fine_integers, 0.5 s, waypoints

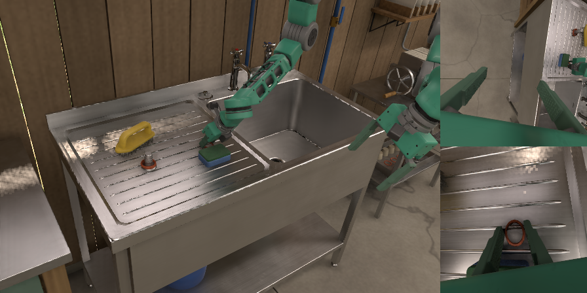R 131 -432 7, -29 -47 -83, -86 52 0, 39. L 478 37 283, -2 -41 -91, -75 -60 29, 104. Base. Camera 1244 -138 800, -80 -18 -57, -26 96 6
13109,-43239,664,12789,-22695,3834,3860,47845,3748,28310,24963,-11285,2132,10400,0,0,0

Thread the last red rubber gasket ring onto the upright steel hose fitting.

14332,-43950,3164,12801,-22702,3842,3838,47840,3742,28338,24961,-11284,2134,10400,3,-4,3
